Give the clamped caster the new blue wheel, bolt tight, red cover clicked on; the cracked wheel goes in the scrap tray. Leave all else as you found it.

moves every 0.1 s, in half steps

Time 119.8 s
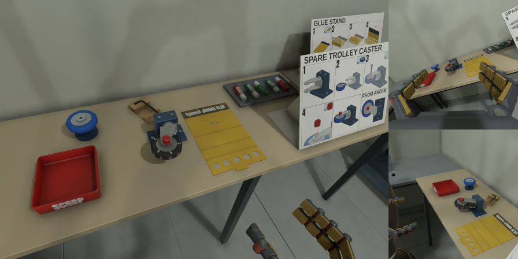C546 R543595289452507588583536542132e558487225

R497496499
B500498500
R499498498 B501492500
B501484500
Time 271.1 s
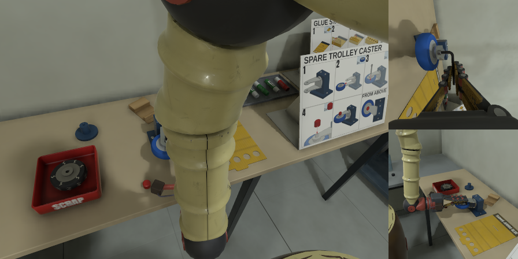C546 R502613352483506598497400506005e509504288

Re491506512
Re482506521
Re475506530
Re472508534
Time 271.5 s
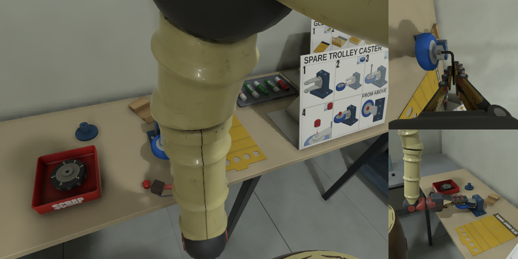C546 R502613352483506598497400506005e507505290

Re468510535
Re467510538
R504494499
R503488497500504500500
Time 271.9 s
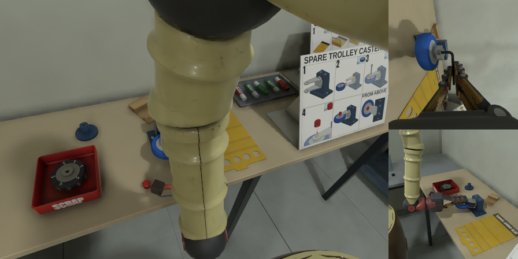C546 R502613352483506598497400506005e507505291

R503474497
R503456497500504500500
R502440499499502503500
R499428504496500508500
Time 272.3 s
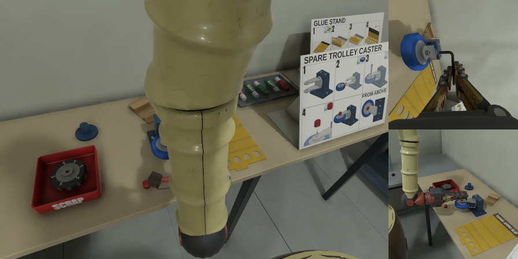C546 R502605352486507599498400506005e508497287

R491440516483496523500
R480468537461492550500
R471494553444494567500
R465508562433496567500
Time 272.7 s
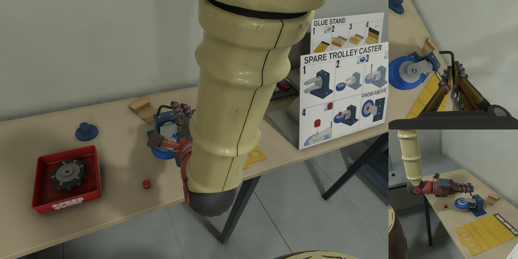C546 R497599360476527593532412534005e521479283

R461514563429500556500
R460516566430504541500
R460514566432508525500
R461514568435508509500
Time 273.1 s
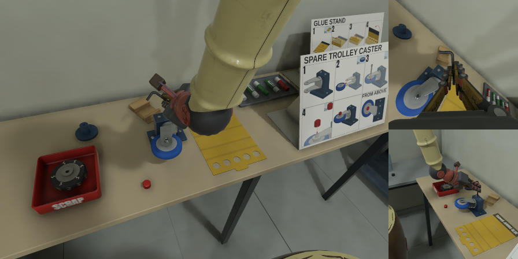C546 R489603372468556576553443563005e531467284

R465512562442508500500
R472512553453508494500
R478510544461508491500
R476506534468506493500
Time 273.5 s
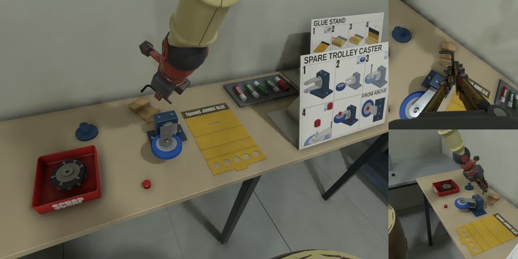C546 R482606385475582551556469577005e529465292

R477502523475504496500
R488504515483504495500
R497502516489506493500
R500502517489506493500
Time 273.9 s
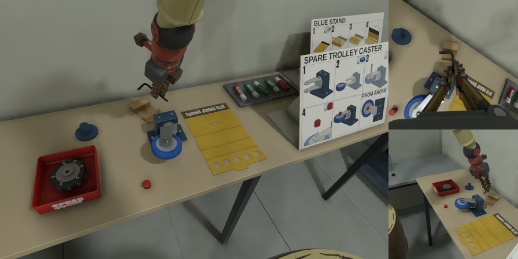C546 R480608389480589542557476578005e525465300

R495500517488504496500
R490502514486502497500
R489502517486504497500
R481510530472510493500
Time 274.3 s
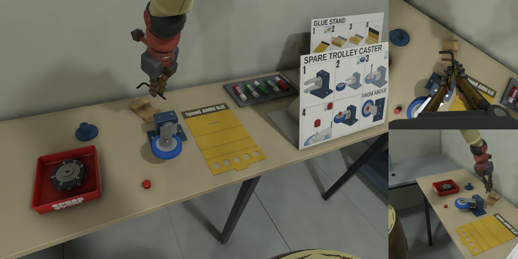C546 R478609392483593534559482579005e523468304

R472516551458516490500
R464536560452516490500
R467558557455516493500
R478574534471510496500
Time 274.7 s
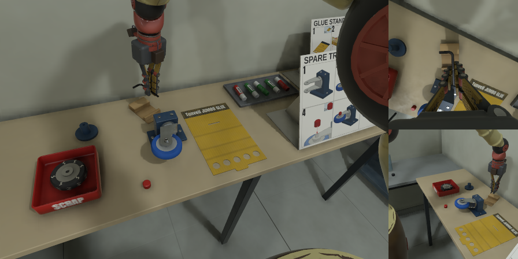C546 R471616404493600505567501575005e515488321

R490576512487504500500
R499562496
R502544493
R501522497
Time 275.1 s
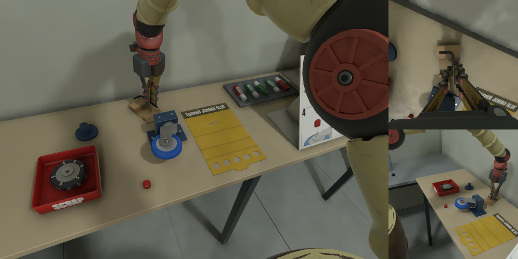C546 R470630405493600499568506573005e513500328

R502510499500500500500
hold
hold
hold
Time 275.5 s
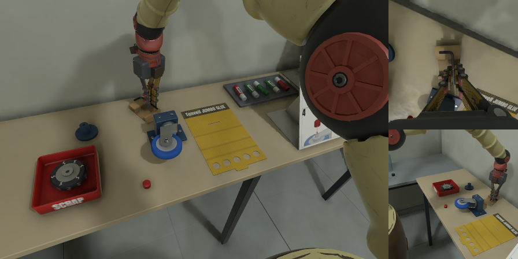C546 R470632405493600499568506573005e513501328

hold
hold
R501506497500502500500
R501516497
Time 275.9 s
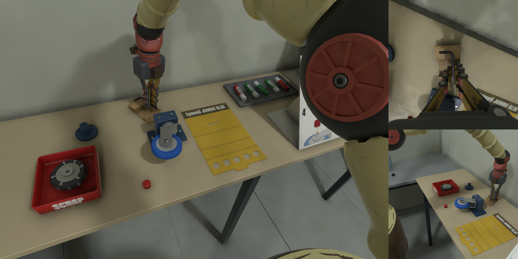C546 R469633405493600499569506573005e512501328

R501520497
R501514497500500500510
R503506497500500500508
hold
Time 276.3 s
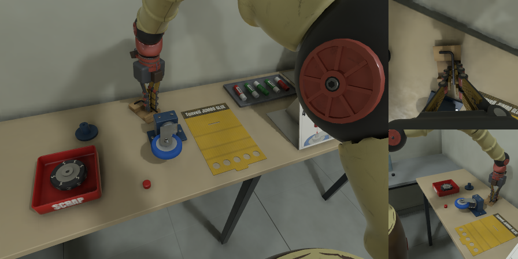C546 R469636405493600499569506572005e512504329

hold
hold
hold
hold
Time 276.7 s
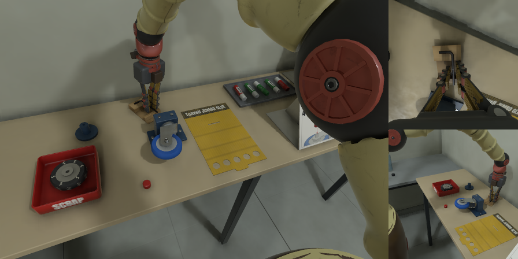C546 R469636405493600499569506572014e512504329

hold
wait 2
R502468499
R503436497500500500526
R506396487500498500500
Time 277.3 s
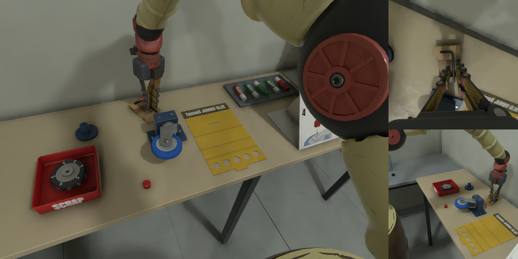C546 R469630405493600499569506572014e513500328

R510384464499496498500
R516400428501488497500
R522434390501482496500
R524458368501478496500
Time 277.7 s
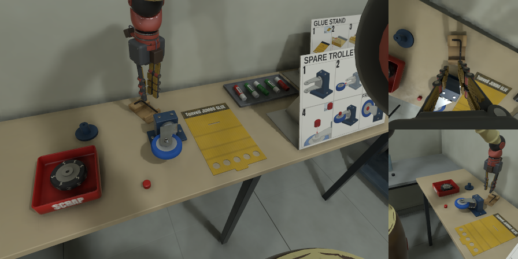C546 R472612392495600499563504577030e516481316

R522464367501478496500
R521474365501476496500
R520484363501474496500
R518494362501472497500
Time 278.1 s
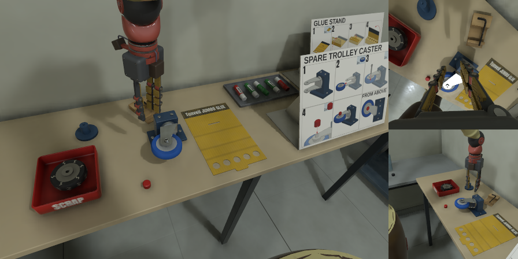C546 R476607365497600501550501587040e519465299

R515502360499470498500
R512514364499468496500
R506528372496468495500
R503548399497474497500
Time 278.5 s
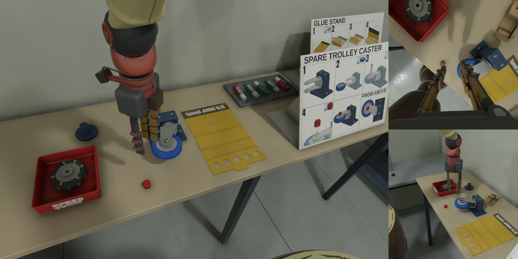C546 R478609340499600502533499595040e519458285

R502560429497482499500
R501564463497490499500
R502558487
R501548497
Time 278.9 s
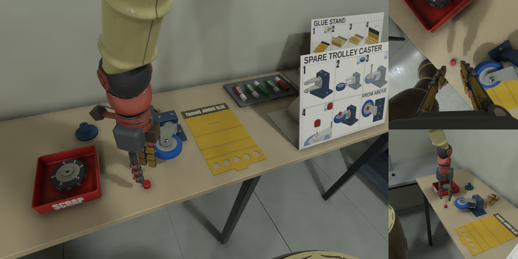C546 R477623328501600500521500598040e513463287

R503536497
R503518497
hold
hold
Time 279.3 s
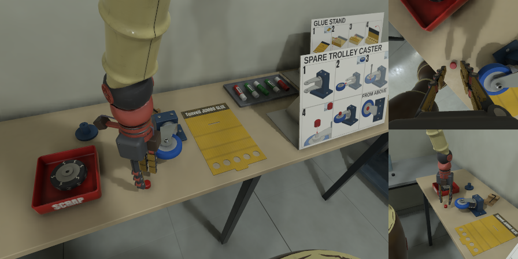C546 R477628328500600500521500598040e511467290

hold
hold
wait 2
R504520499500500500492
R504540499
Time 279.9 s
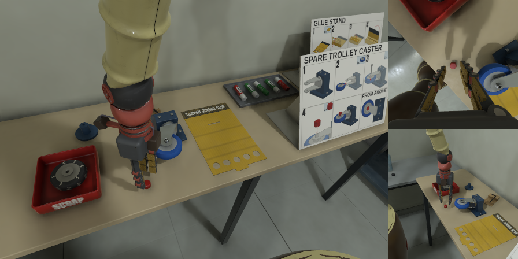C546 R477629328500600500521500598040e510467291

R506546498
R502532499
R504516499
R503502497501500502476
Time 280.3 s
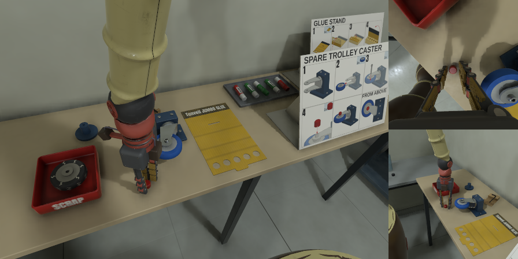C546 R478637328500600499521500598032e507473294

hold
hold
hold
hold
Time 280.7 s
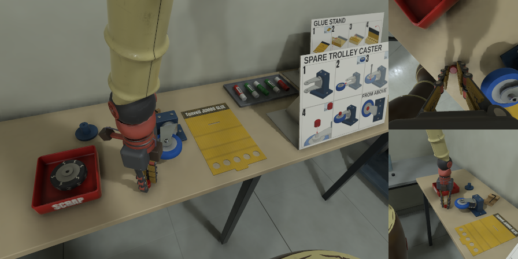C546 R478637328500600500521500598020e507473294

R502498499
hold
hold
hold
R502468499500502500500
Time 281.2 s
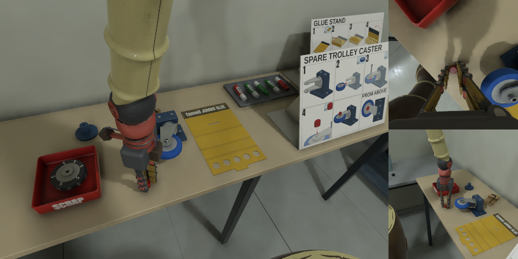C546 R478637328500600500521501598020e507473294

R502432499500506500500
R503390503500510500500
R512374509500512500500
R533392543500514500500
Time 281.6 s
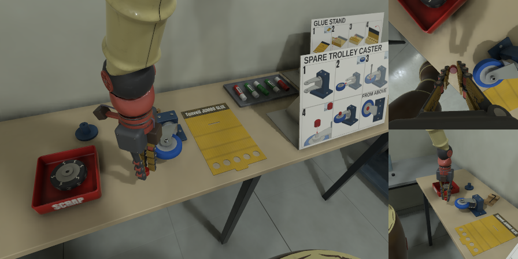C546 R478619329499600500527500596020e516461285

R555428580499514498500
R567470601497514499500
R565496596499512498500
R547512566
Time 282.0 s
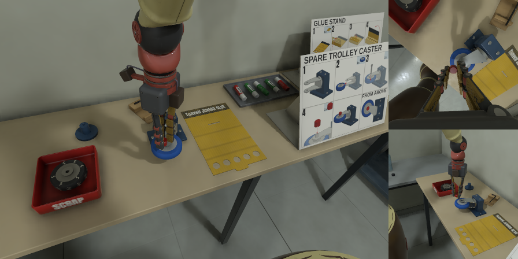C546 R490611346499600499536502593020e525459290

R528514537504504499500
R513508512
hold
R504498499500500500500
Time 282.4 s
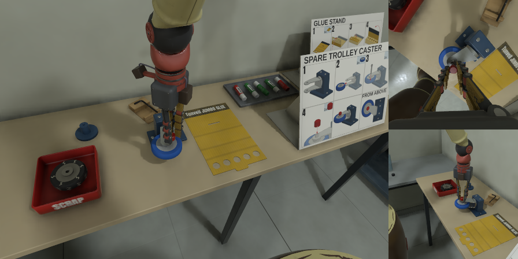C546 R493613351500600500538500593020e525461293

R504498499
hold
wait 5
R501496497
hold
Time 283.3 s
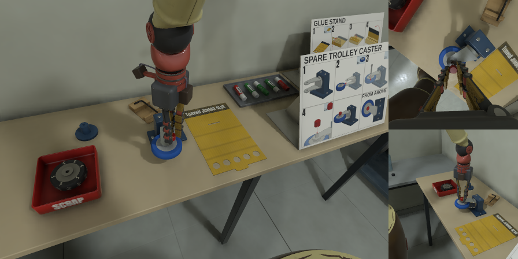C546 R493613351500600500538500593020e525461294

hold
hold
R494498500
R485500501
R482502502
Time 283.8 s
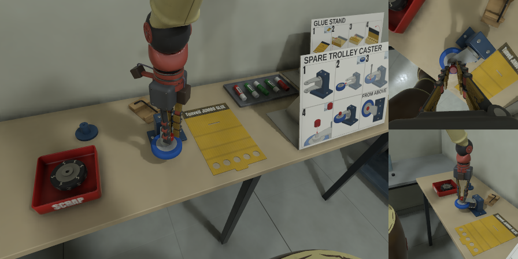C546 R492613351500600500538500593020e524462294

R486504503
hold
hold
R503496497
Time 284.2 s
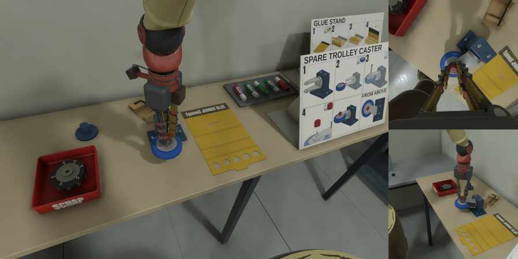C546 R489614351500600500538500593020e523462295

hold
hold
hold
hold
R504498501
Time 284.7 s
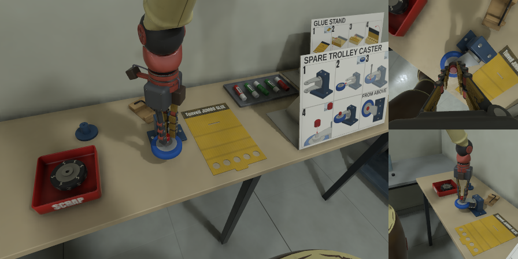C546 R489614351500600500538500593020e523462295

hold
R502504499
R502508499
R502512499
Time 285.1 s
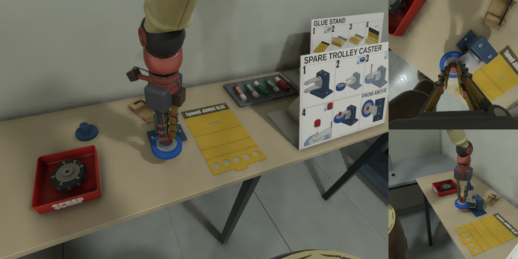C546 R490616351500600500538500593020e523463296

R502510499
R502510499
R504510499
R502510499
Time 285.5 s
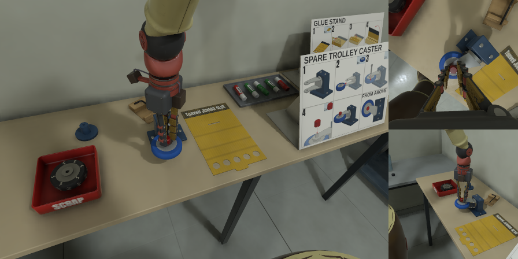C546 R490617351500600500538500593020e522464297

hold
hold
R502504499
R502500499
R502494499
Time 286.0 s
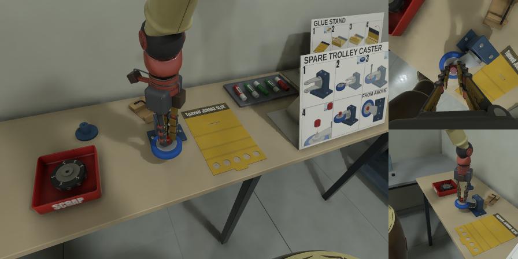C546 R490617351500600499538500593020e522464297

R502490499
hold
hold
hold
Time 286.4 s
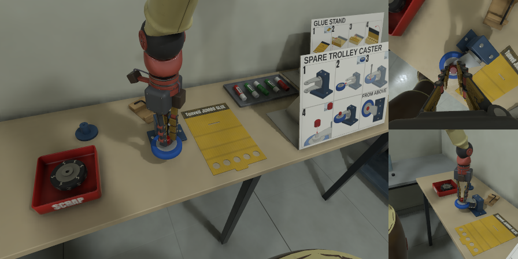C546 R490617351500600499538500593020e522464296

hold
hold
R502492499
R502496499500500500514
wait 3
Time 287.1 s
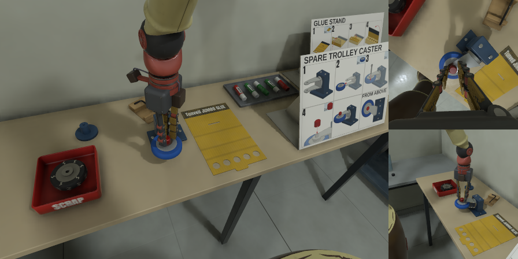C546 R489616352500600500538500593029e522464296

hold
hold
R503494497500500500526
R505474496503500501500
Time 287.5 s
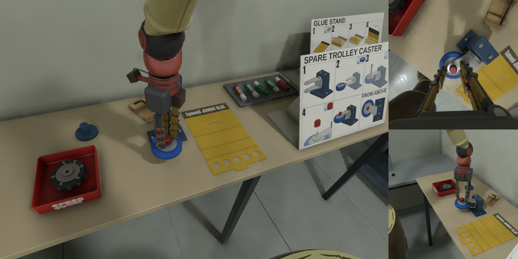C546 R490616351500600500538500593041e522464296

R506450493505500502500
R514432480519500510500
R523428464531500521500
R530430453541500525500
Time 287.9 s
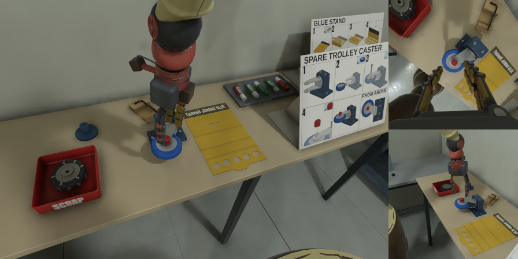C546 R492604347490598515538489592060e530454283

R532436452541500525500
R524448461535500521500
R519460472530502517500
R514466476524500514500
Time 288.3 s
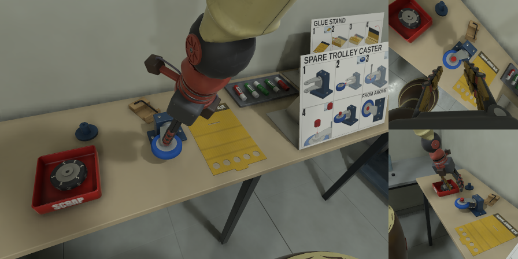C546 R497594339477589539541472587060e542446263

R516464475524500514500
R521458469527500516500
R523456464530500519500
R521460469527500516500
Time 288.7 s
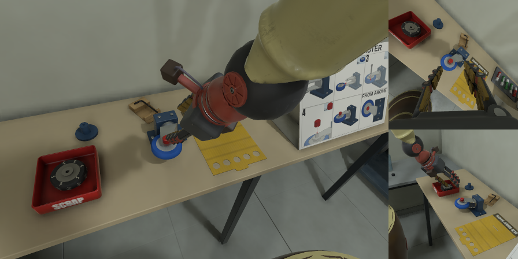C546 R500586333467576556545461580060e549443250

R515472477519500512500
R509484488511500507500
hold
R502496499
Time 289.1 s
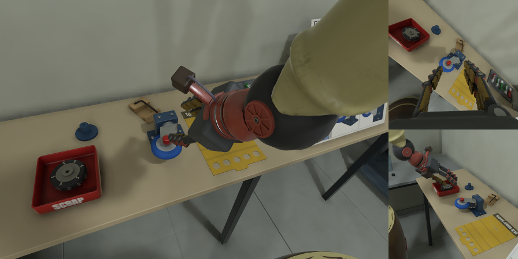C546 R501583331464571561547457577060e552444245

hold
hold
hold
hold
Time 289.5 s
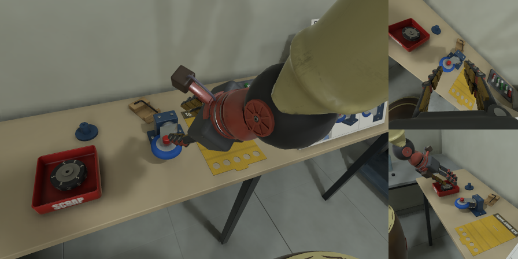C546 R501583331464571561547457577060e553443245

hold
hold
hold
hold
